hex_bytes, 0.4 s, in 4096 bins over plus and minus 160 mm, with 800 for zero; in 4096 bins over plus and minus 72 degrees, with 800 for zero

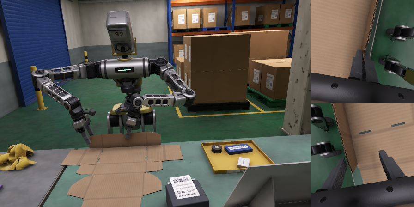R -368 513 1065, 31 95 0, 1 0 -100, 64. L -175 523 1091, -31 95 -1, -1 1 100, 3. Base. Camera 587, -2 30 95, 100 5 0

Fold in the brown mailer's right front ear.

84FA2D8778008968006A8800800800800800800FCB800800800
